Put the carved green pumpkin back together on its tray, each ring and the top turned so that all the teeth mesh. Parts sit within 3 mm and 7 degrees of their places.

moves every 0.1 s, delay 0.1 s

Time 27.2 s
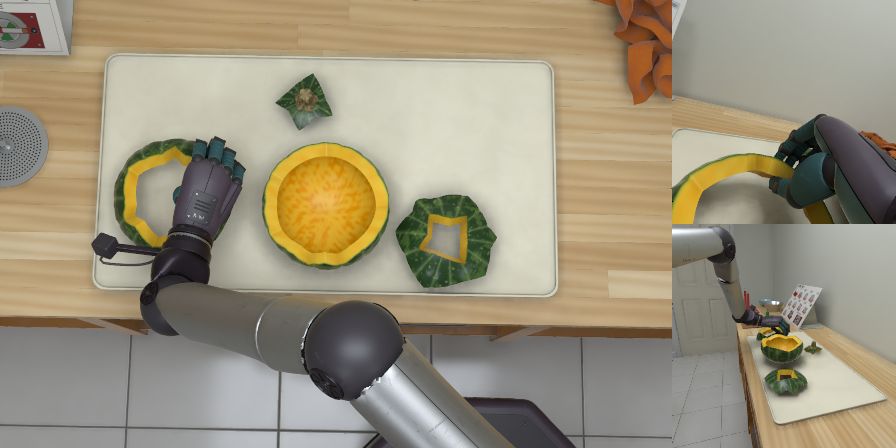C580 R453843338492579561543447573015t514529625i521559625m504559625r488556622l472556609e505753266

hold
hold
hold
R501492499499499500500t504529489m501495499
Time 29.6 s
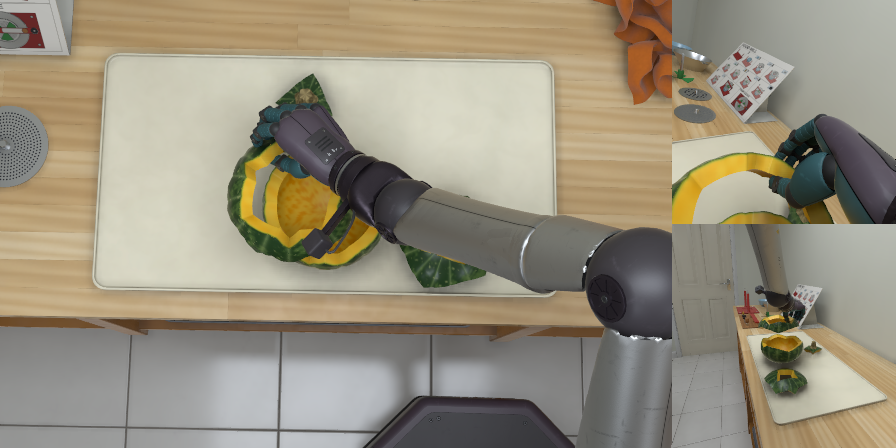C580 R481821334451586513444457571015t515529624i521559625m504559625r488556622l472556609e574723279

R518513493499481499500e584569516
R513511498500486499500e561559511
R509509500501490500500e527532506
R504505500500494500500
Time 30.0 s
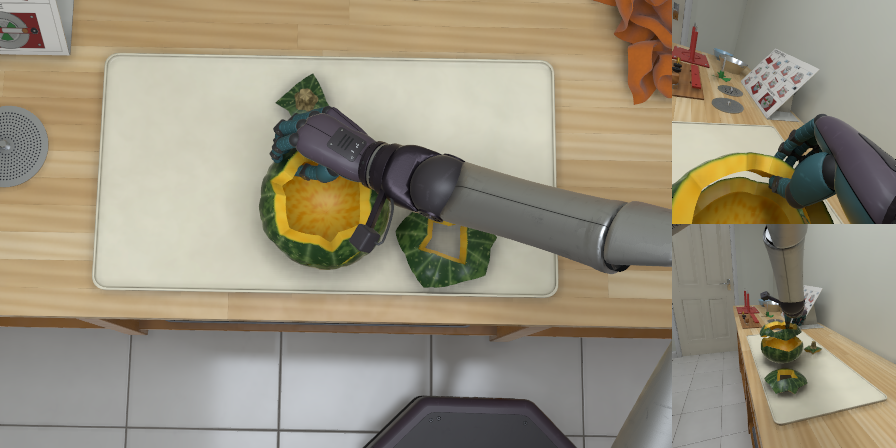C580 R486825332451587504432459560015t515529624i521559625m504559625r488555622l472556609e593738283

hold
hold
hold
hold
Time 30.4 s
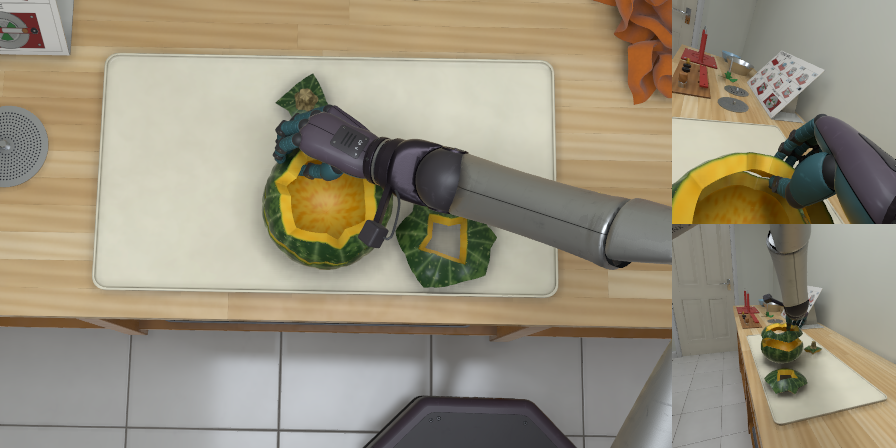C580 R486827332450587501429459558015t515529624i521559625m504559625r488555622l472556609e594740284

hold
R500499498500500499500
R500501498
R499506498
R499511498500499499500
R499514499
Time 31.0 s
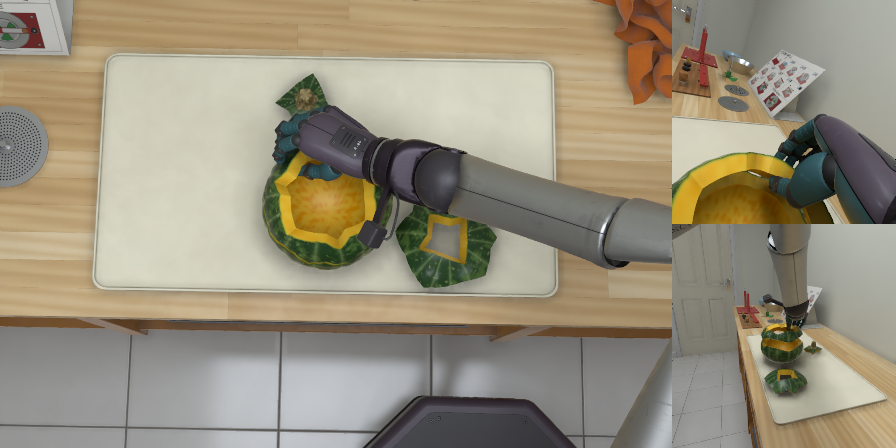C580 R486828332451587502429459557015t515529624i521559625m504559625r488555622l472556609e593742284

R500515499
R501513499
R502510498
R501508498
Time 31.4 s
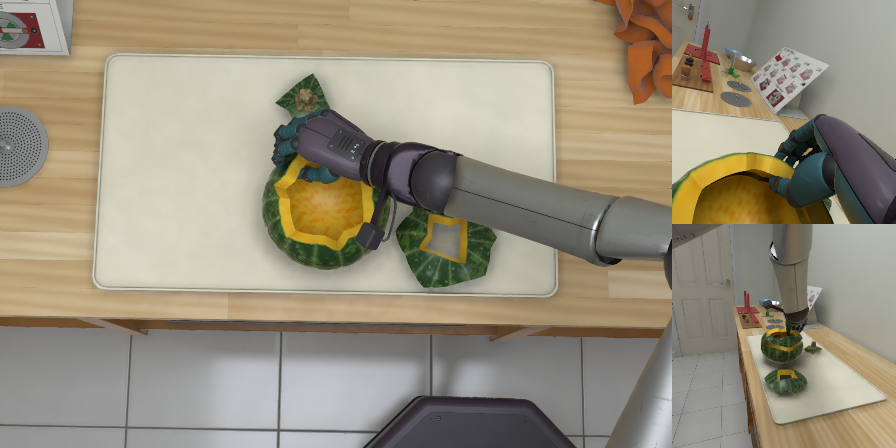C580 R485833332451587501428459557015t515529624i521559625m504559625r488555622l472556609e593745286

R501506498m500496499r500498499
hold
hold
hold
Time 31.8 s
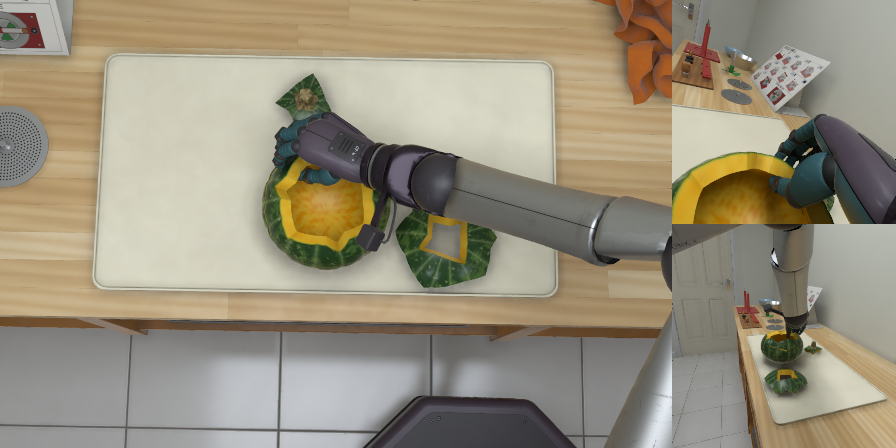C580 R485835332451587501428459557015t515529624i521559625m504559625r488556621l472556609e593747286

R501501498500500500500t503519494i499491497m500497499r500499500
Rt500503500i500498500m500499500
R501500498t500498500i500502500m500502500r500502500l500502500
Rt500496500i500503500m500504500r500504500l500504500
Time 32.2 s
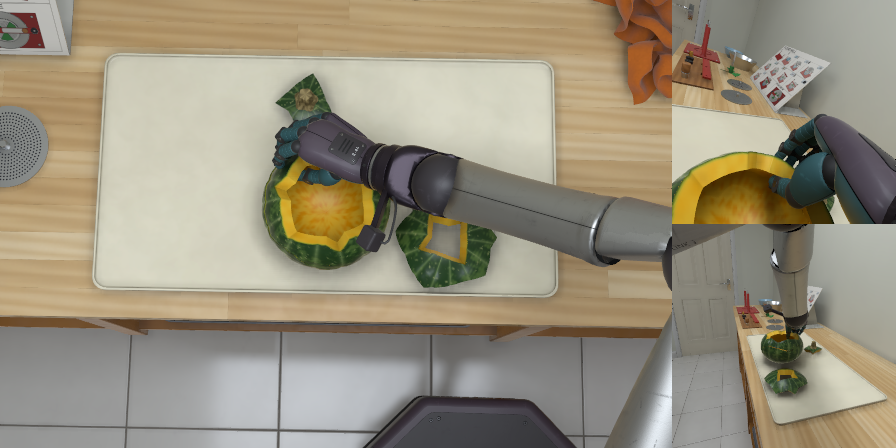C580 R485835332451587502428459556017t515528625i521561626m503560626r488556622l472556609e593747286

Rt500493499i500508499m500509499r500512500l498511500
Rt500491499i500513499m500512499r500513500l500512500
Rt500495500i500512499m501509500r500511500
Ri500505500r500507500l501509500
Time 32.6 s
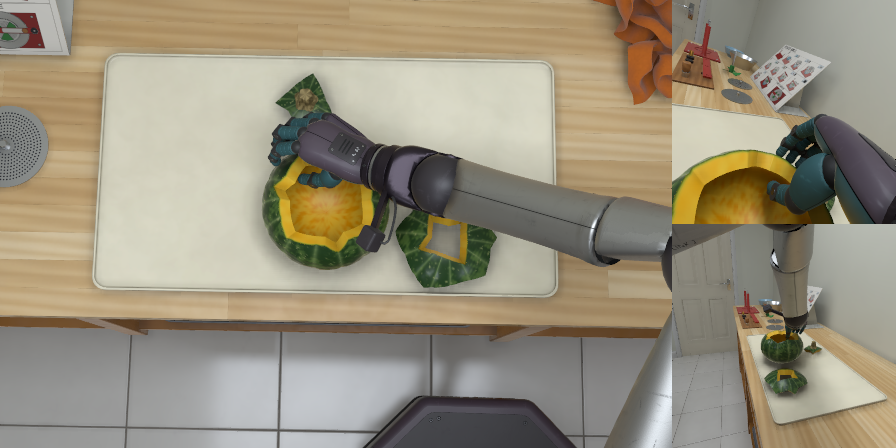C580 R485836332451587501428459557035t515521624i521571625m503570625r488568622l472568609e593747286

Rt500501500
hold
Ri500499500
Ri500499500
R501498499
R502498499
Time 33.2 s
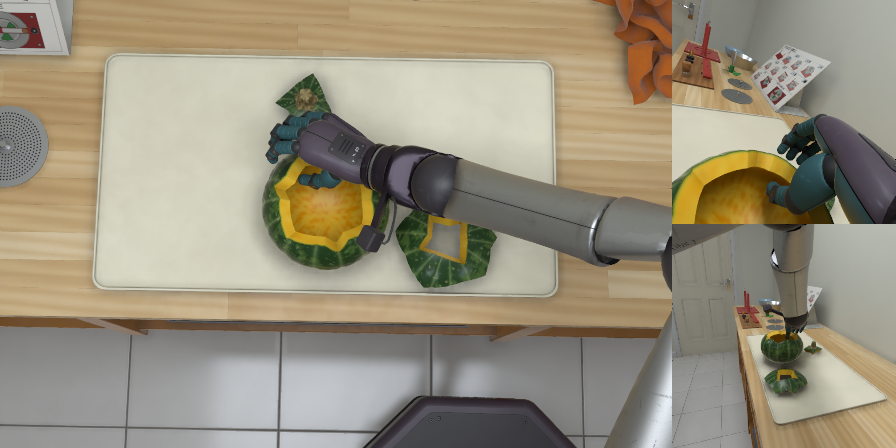C580 R485835332451587501428459557037t515521624i521573625m504573625r487573622l472575609e593747286

R502498499
hold
hold
R503492498
R505484496
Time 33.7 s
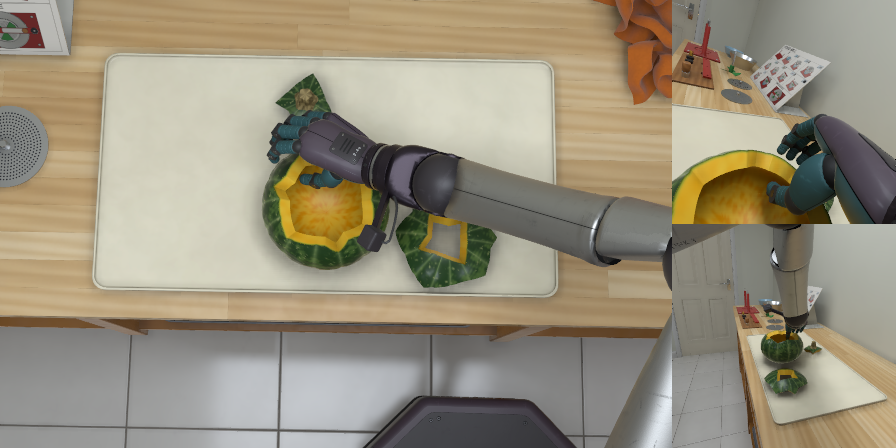C580 R486835332451587501428459557037t515521624i521572625m504573625r487573622l472575609e593746286

R507471495
R508463494
R509464493501504501500
R511470492501507501500
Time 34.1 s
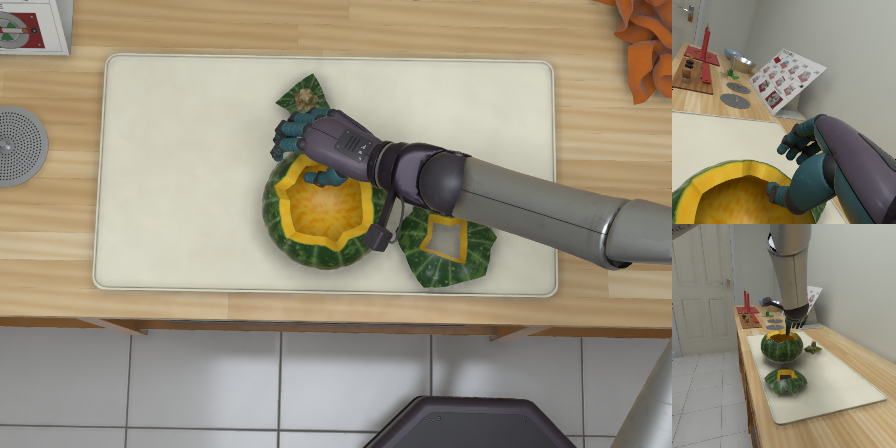C580 R488826331451587502428459557037t515521624i521572625m504573625r487573622l472575609e595736282

R513477490500510501500
R514483488501513500500
R517488486501518500500
R522492486502522500500
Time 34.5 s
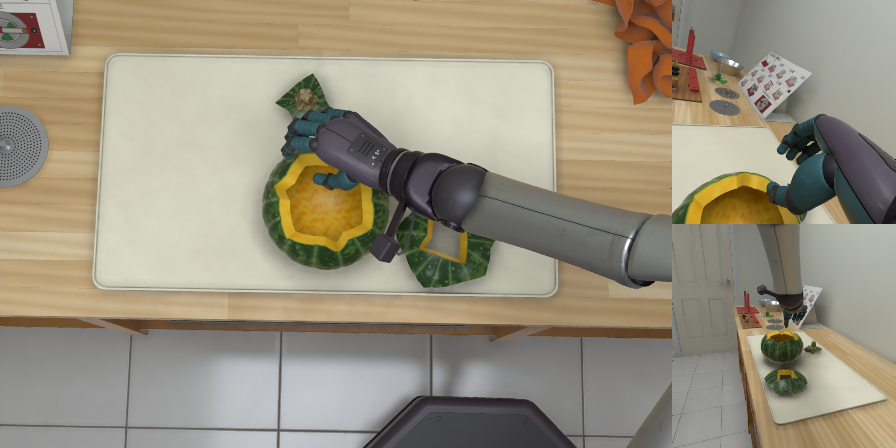C580 R491819328451587507435458563037t515521624i521572625m504573625r487573622l472575609e594727277

R526495487502524500500
R527498486502525500500
R527500486502525500500
R526501485502525499500
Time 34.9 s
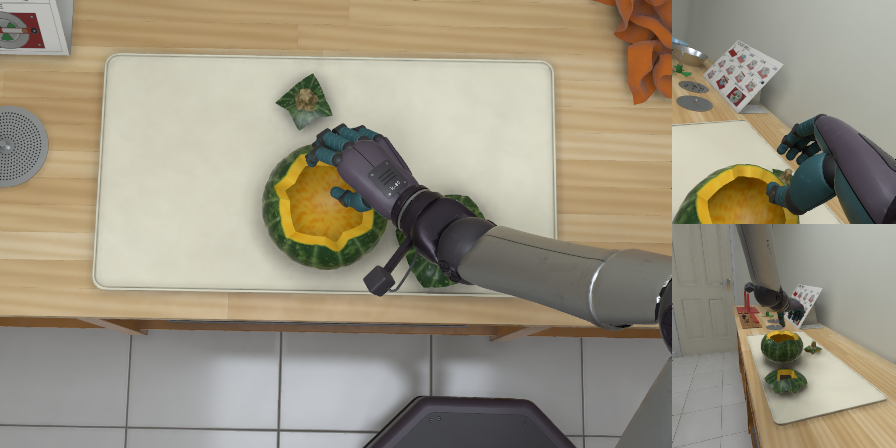C580 R500817324455586523457456579037t515521624i521572625m504573625r487573622l472575609e576709268

R525503485502524499500
R524504485502524499500
R524506485502524499500
R524506485502524499500
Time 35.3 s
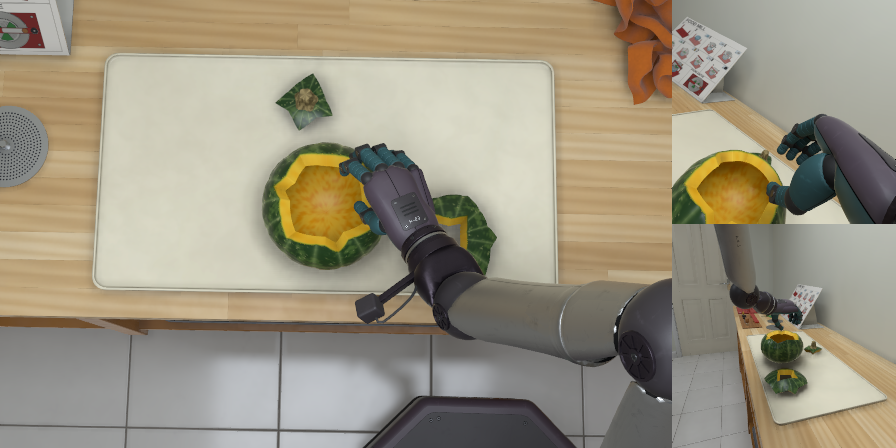C580 R509817319464586537480454587037t515521624i521572625m504573625r487573622l472575609e567706265

R524507485502524499500
R523508485502524499500
R523509485502524499500
R522510486501524499500
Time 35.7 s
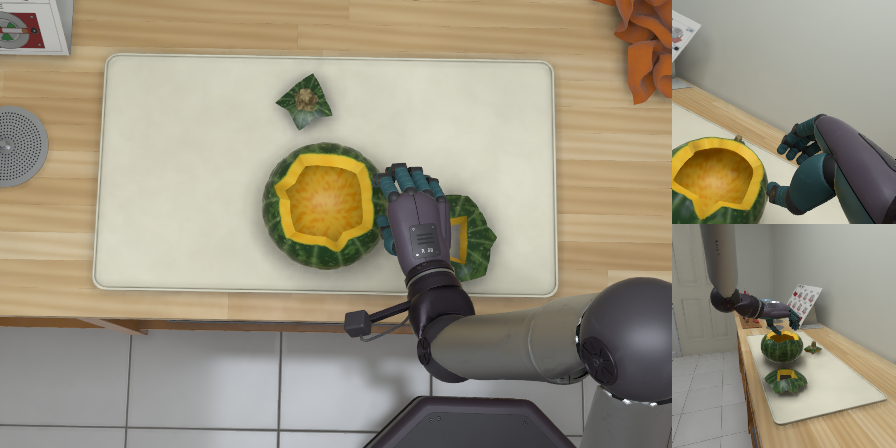C580 R517819316476585547502452588037t515521624i521572625m504573625r487573622l472575609e561707266

R521511486501524499500
R521512487501524499500
R520514488501524499500
R520515489501524498500
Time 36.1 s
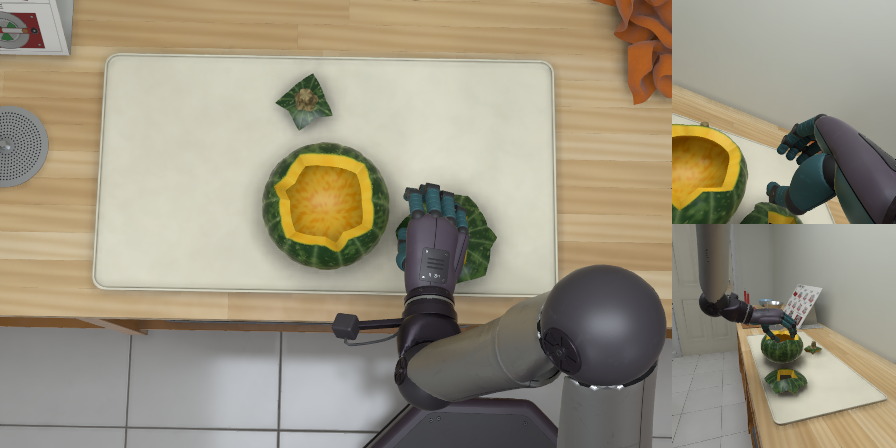C580 R525822312491584553525450583037t515521624i521572625m504573625r487573622l472575609e554711269

R519516490501524498500
R519517492501524498500
R518519493501524498500
R516520495501523498500
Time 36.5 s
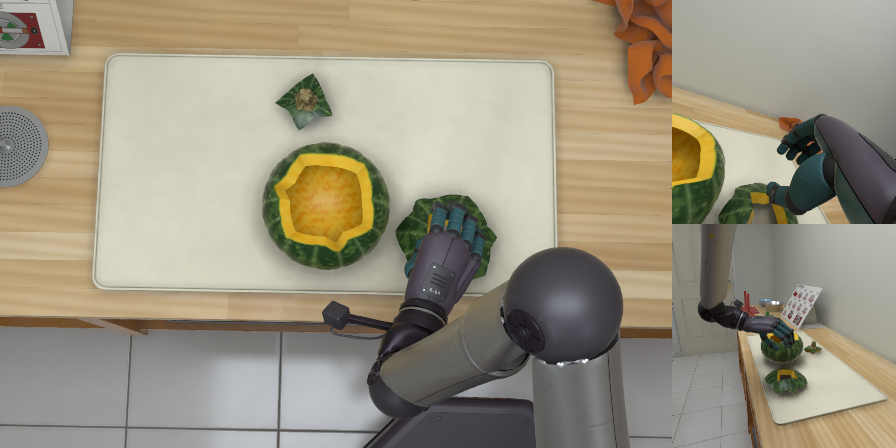C580 R533829308511584554549448571037t515521624i521572625m504573625r487573622l472575609e547721276

R513521497501522499500
R509518499500518499500
R506514500500514499500
R503508500500508499500
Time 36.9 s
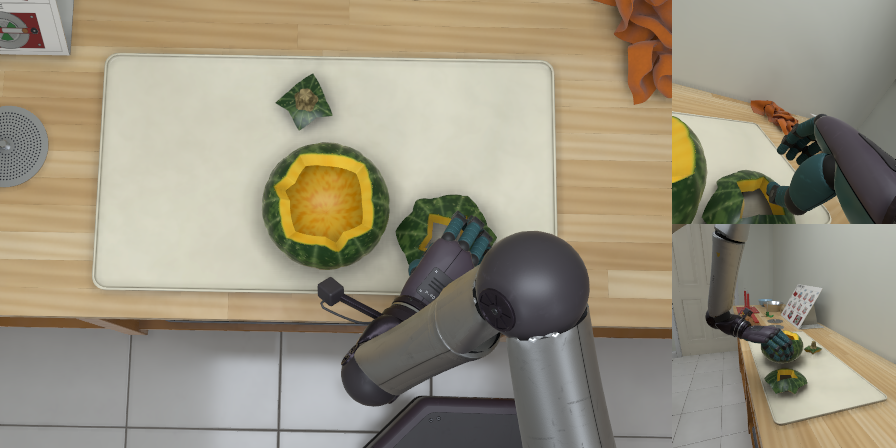C580 R538835307524583551562447558037t515521624i521572625m504573625r487573622l472575609e544728279

hold
R501501499
R501500499500501500500
hold
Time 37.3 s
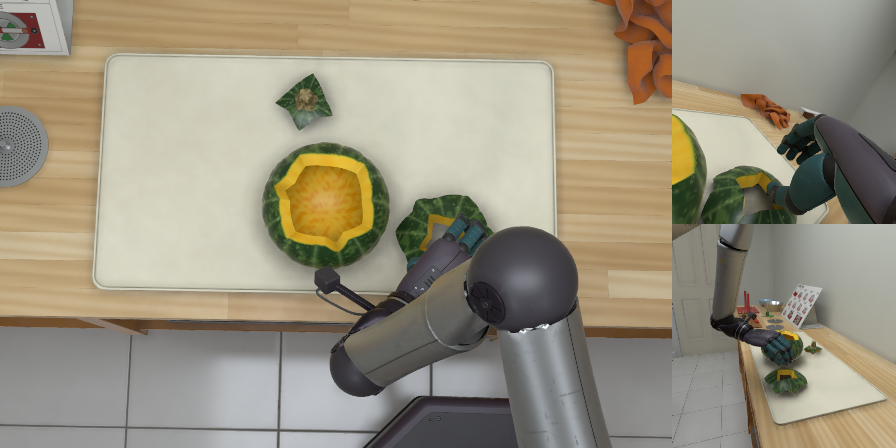C580 R538837308528583549566446553037t515521624i521572625m504573625r487573622l472575609e543731280

hold
R504504502
R508509505
R513516508e507514509
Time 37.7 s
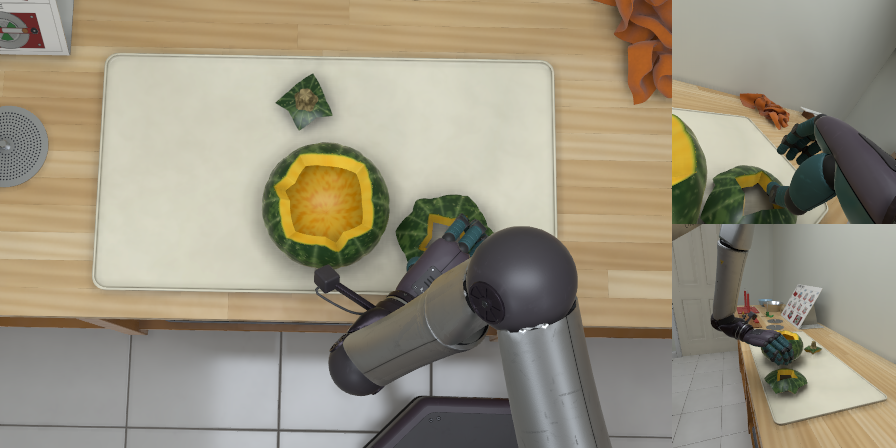C580 R538837308529583548566446553037t515521624i521572625m504573625r487573622l472575609e543732281

R516519510
R515520510
R513518509
R510517506
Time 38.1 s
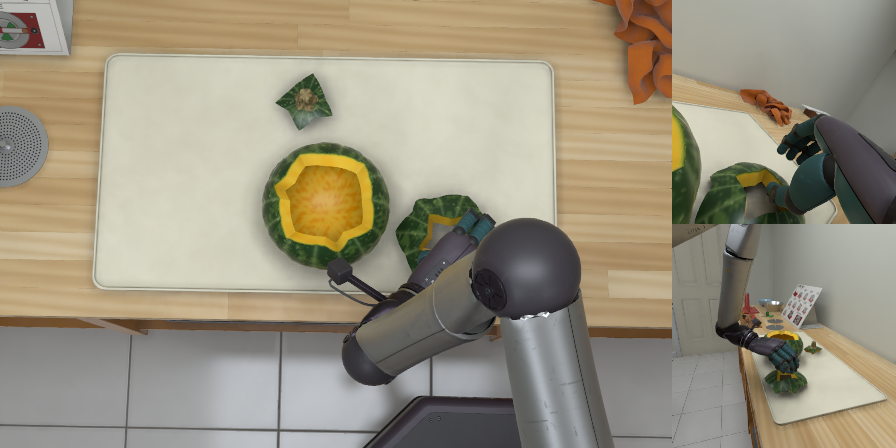C580 R543844312529583548566446553037t515521624i521572625m504573625r487573622l472575609e545738284

R508515504
R507513503
R506510504
R506508504
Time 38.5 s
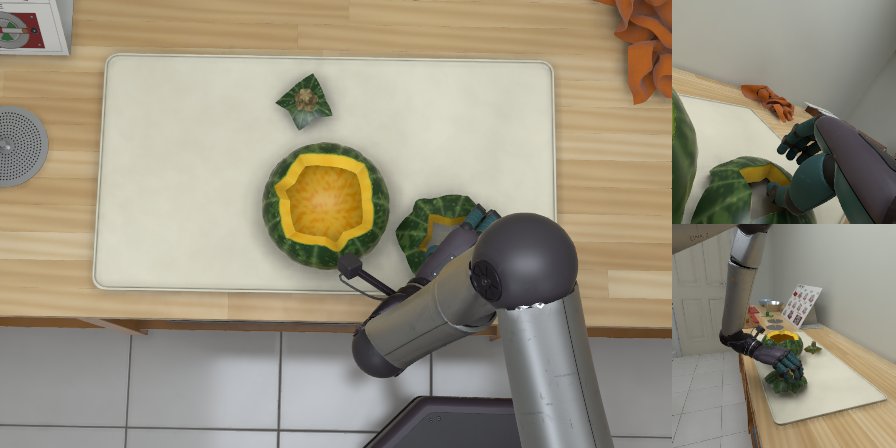C580 R546849313529583548566446553037t515521624i521572625m504573625r487573622l472575609e545741285

R506506503
R505503502
hold
hold
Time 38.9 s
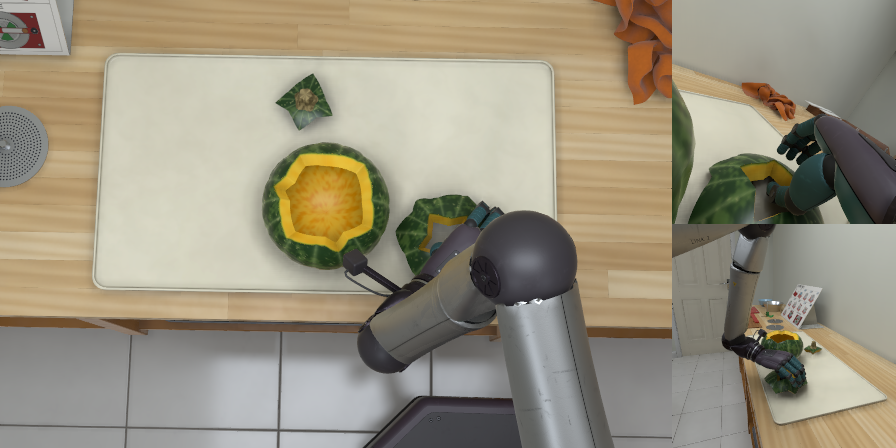C580 R547852315529583548566446553037t515521624i521572625m504573625r487573622l472575609e546743286

hold
R501500499t500499500i500496500m500495500r500495500l500495500
hold
R500501498i500496500m500495500r500495500l500495500
Ri500496500m500495500r500495500l500495500
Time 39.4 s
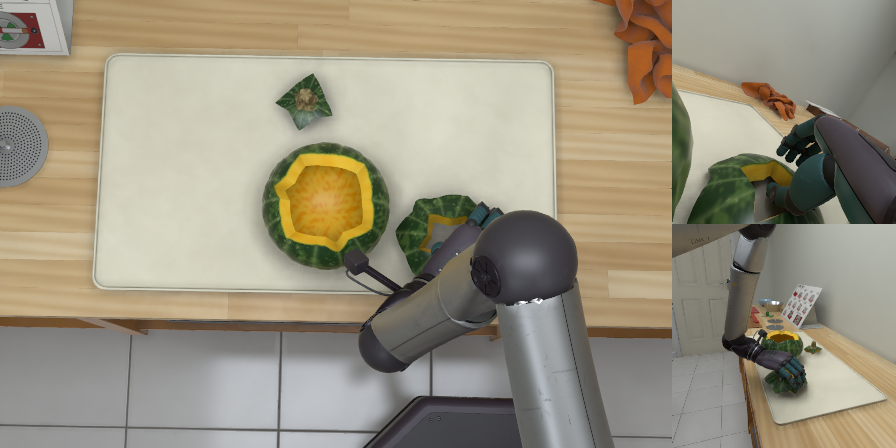C580 R548852315529583548566446553033t515520624i521569625m504568625r487568622l472570609e546743286

Ri500496500m500495500r500495500l500495500
R500501498i500496500m500495500r500495500l501494500
Ri500496500m500495500r500495500l501494500
R500501499i500496500m500500499r500495500l500494500
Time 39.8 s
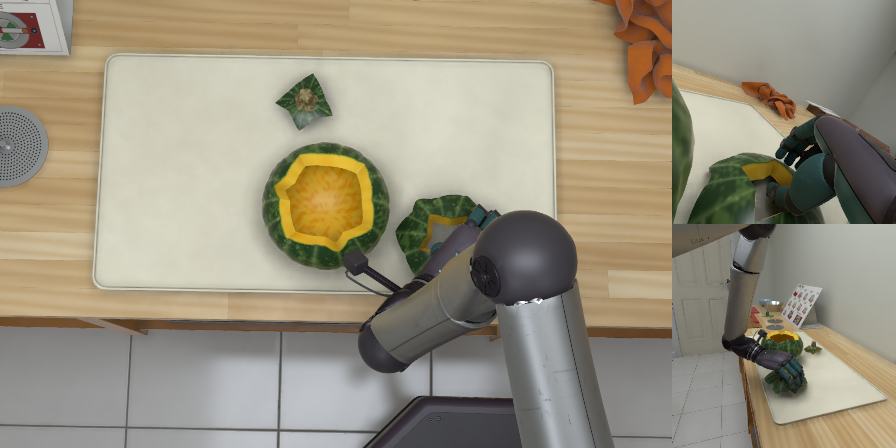C580 R547852315528583548566447553028t515520624i521564625m504564626r487562622l473563609e546744286

Ri500496500m500500499r500495500l500495500
Rt500503500i500499500m500498499l500498500
Rt501508499i500498499m500496499r500498499
Ri500497499r500498499
Rt500507499i500496499m500495499l500499500
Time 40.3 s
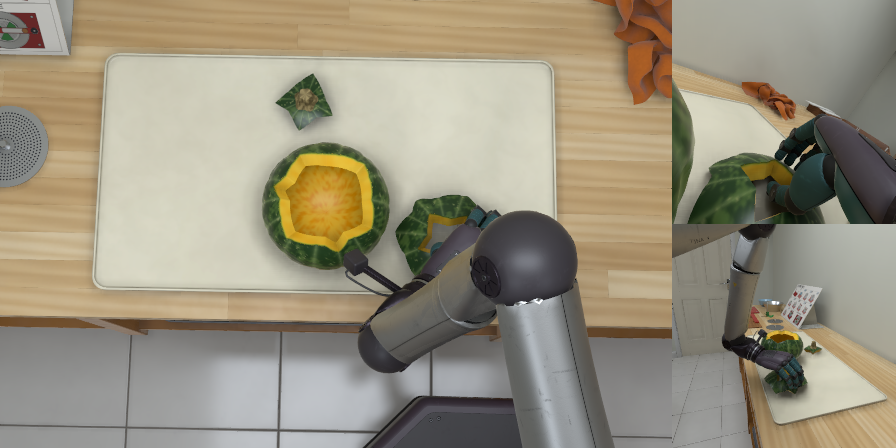C580 R547852315529583548566447553025t515523624i521563625m504563625r487559622l473559609e546744286

Rt500507499i500495499
R500499499t500508499m500494499
R500496498t500509498i499494498
R500492498t500510498m500494498r501497499
R501488499t500513497i499493498m500493498l500499500
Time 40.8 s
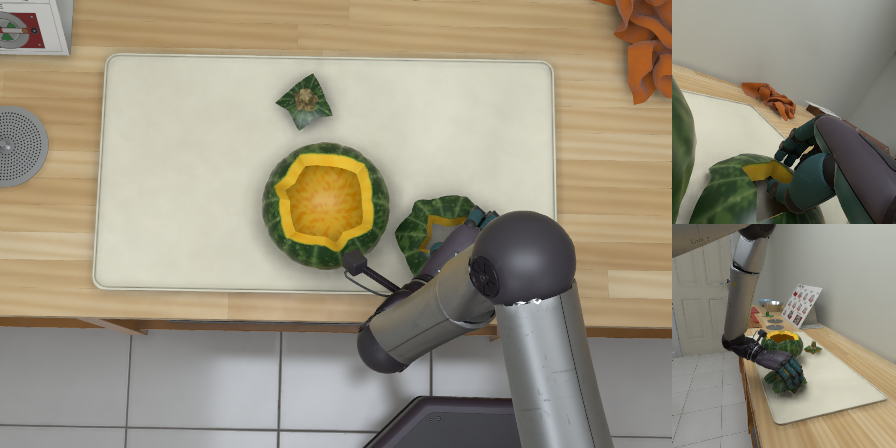C580 R547852314529583548566446553022t515524624i521560625m504562626r487559622l473558609e546744286

R501482500
R501478499
R501476499
R501479499
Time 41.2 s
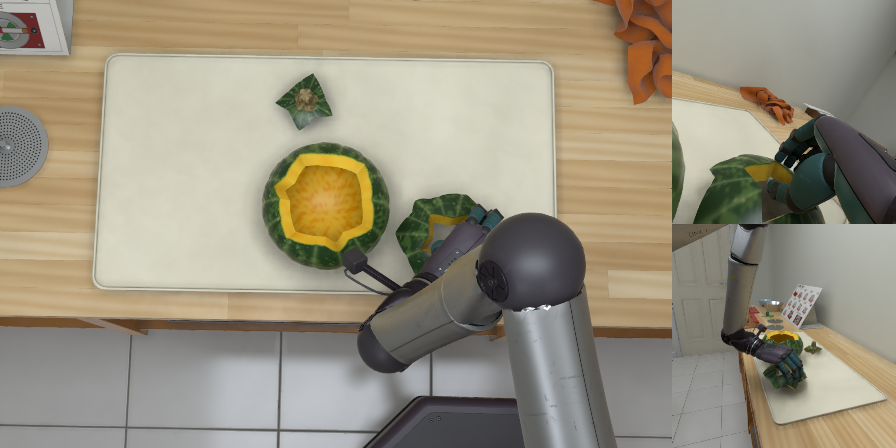C580 R547846314529583548566446553021t515524624i520559625m504561626r488557621l472557609e547739285

R501485499
Ri500496499r499500500
R501496499
hold
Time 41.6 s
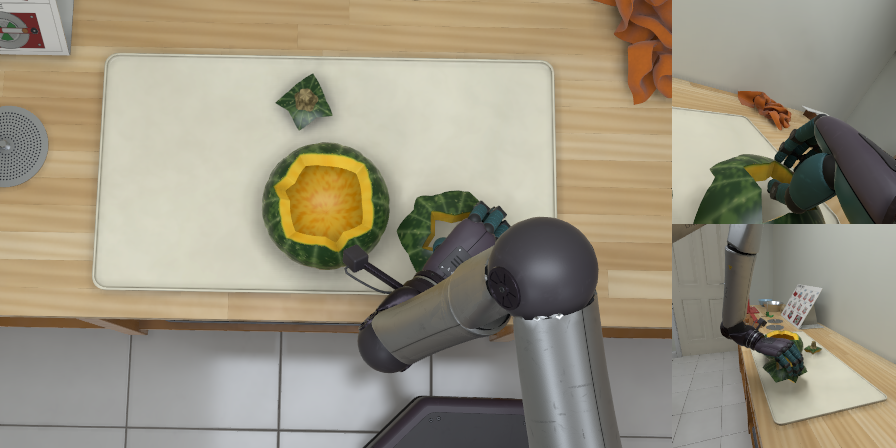C580 R547841314529583548566446553021t515524624i521560625m504561626r487557621l472557609e548733283

hold
hold
R500493499500498500500
R499488500500495500500
R498482502500490500500
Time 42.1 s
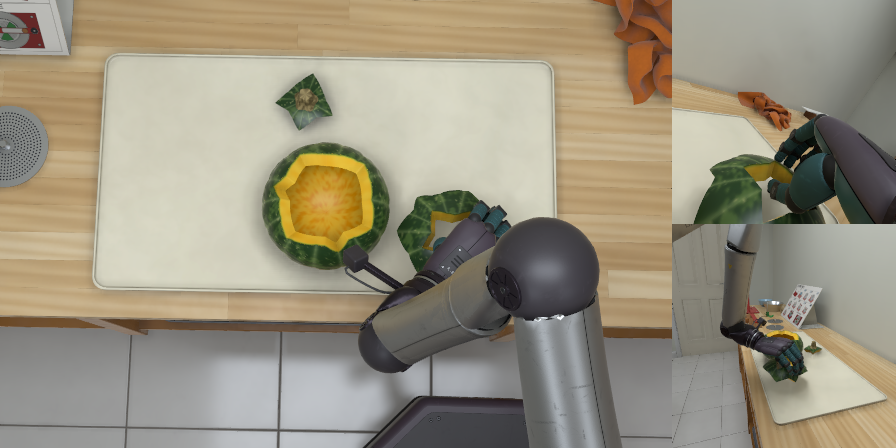C580 R547840315528583549565446553021t515524624i521560625m504561626r487557621l472557609e548733283

R497480503500485501500
R496479503500480500500
R494479503500478500500
R492479503500476500500
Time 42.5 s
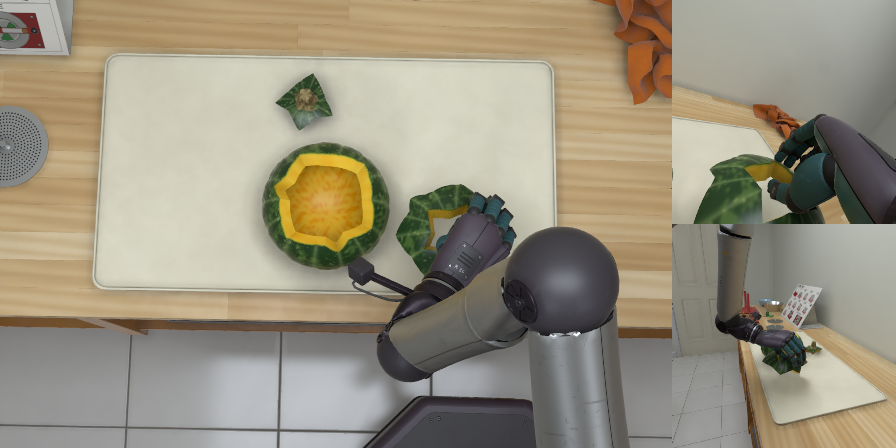C580 R545834316519583553555446564021t515524624i521560625m504561626r487557621l472557609e550726279

R491479504500476500500
R490479504500476500500m501494497r501499500
R490480504500476500500
R488480503501476500500
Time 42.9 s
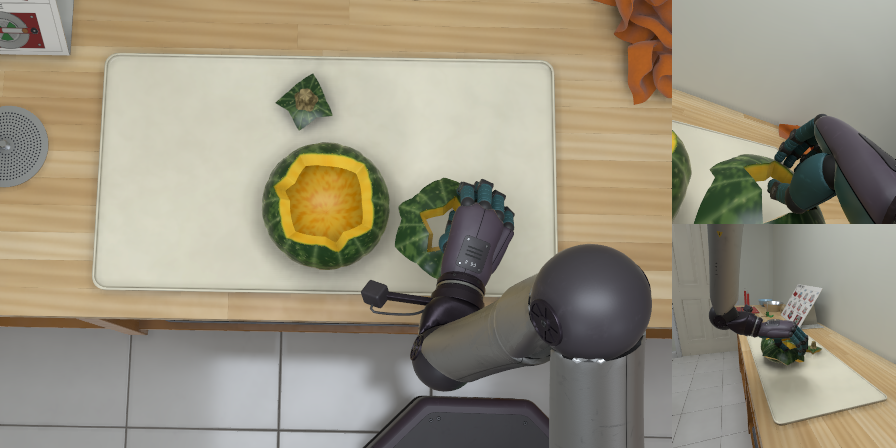C580 R541826318502583556531446578021t515524624i521560625m504560625r488557621l472557609e556715273

R487481503501476500500
R485481503501476500500
R485481503500476500500
R484482502500476500500
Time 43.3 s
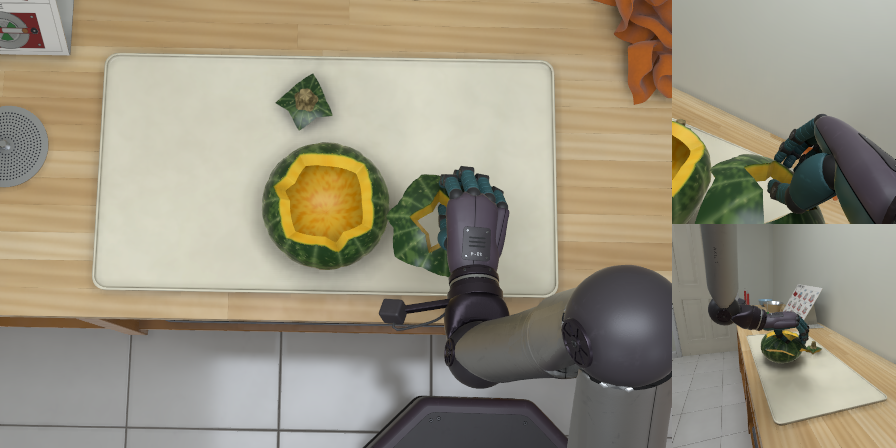C580 R535820320486582555508445583021t515524624i521560625m504560625r488557621l472557609e561708267

R483483502500476500500
R481484502500476500500
R480484503501476500500
R480485503501476500500
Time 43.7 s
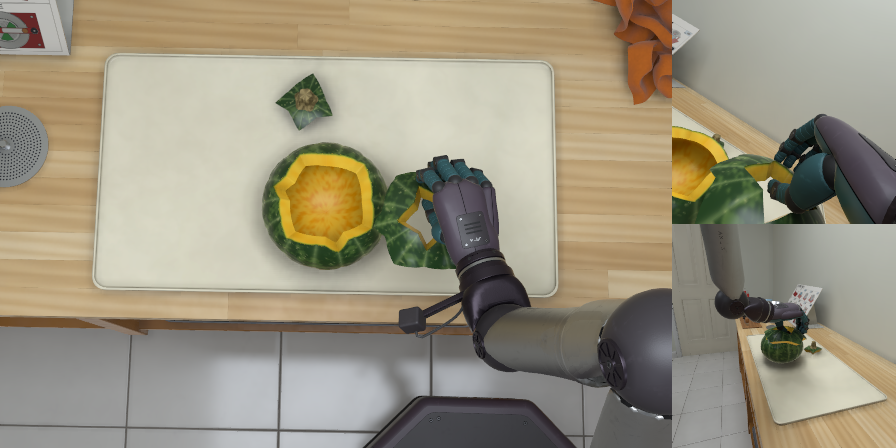C580 R528815321472582549484445582021t515524624i521560625m504560625r488557621l472557609e567703262

R479487502501476500500
R478488502500476501500
R477490501500476501500
R477491501500475501500
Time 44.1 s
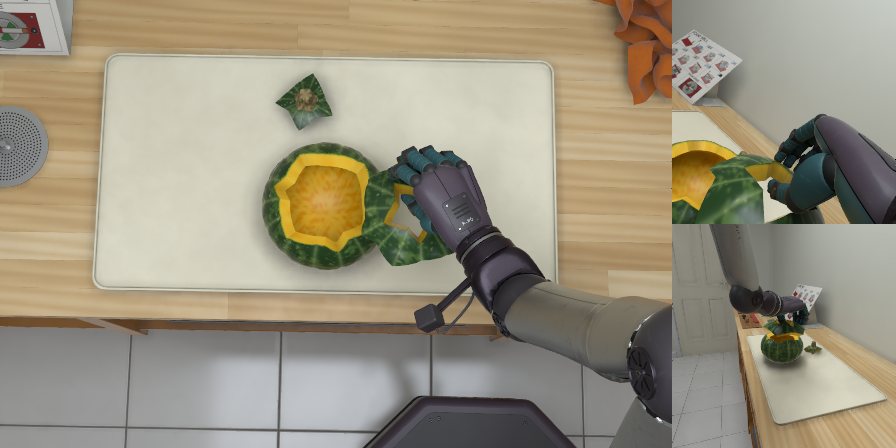C580 R520812321460582541464445575021t515524624i521560625m504560625r488557621l472557609e571702260

R477492501500475500500
R477493501500476500500
R477494500501476500500
R477496500501476501500
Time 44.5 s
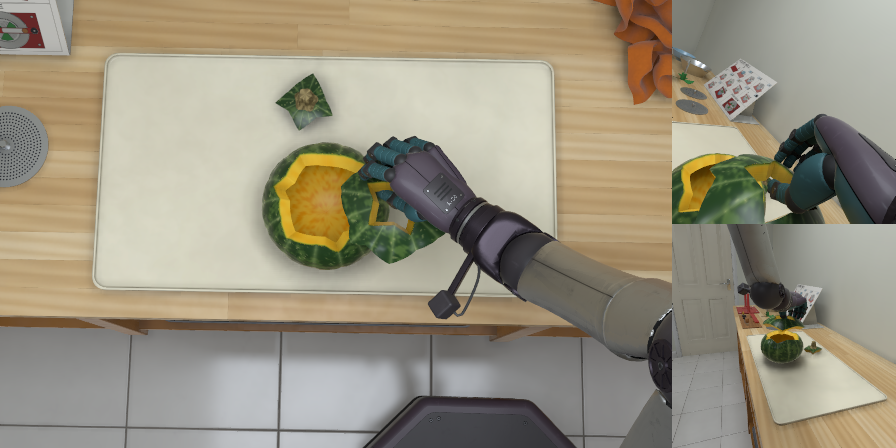C580 R511809322449582527442444560021t515524624i521560625m505560625r488557621l472557609e576704262

R477497499501476501500
R478499499500476501500
R478500499500476500500
R479502498500476500500
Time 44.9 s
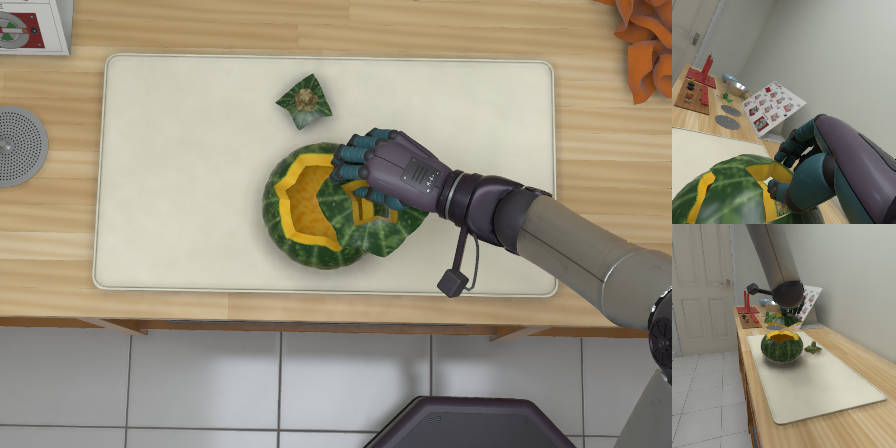C580 R503809321443581514430443543021t515524624i521560625m505560625r488557621l472557609e577707266

R479503498500476500500
R480505497500476500500
R481507497501476500500t502514497i500497499
R483509497501476500500
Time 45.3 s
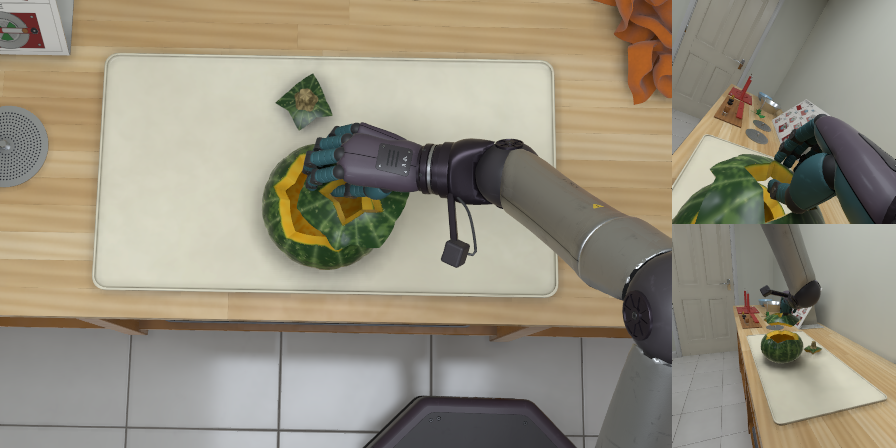C580 R496810320442581498420443521021t515524624i521560625m505560625r488557621l472557609e573713272

R484511497500476500500
R487513497500476500500
R489514496500476500500
R492515495500478500500
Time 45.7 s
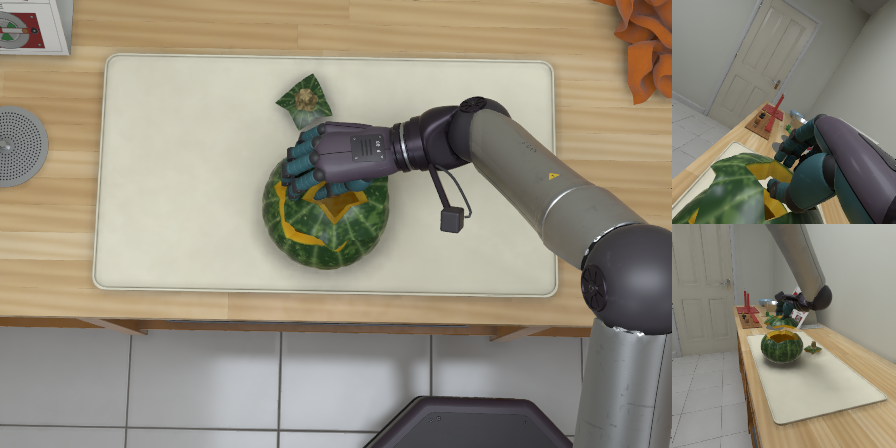C580 R490815319445581479418443495021t516524624i521560625m505560625r488557621l472557609e566725281

R495514495500480500500
R498511495500484501500
R500508496500488500500
hold
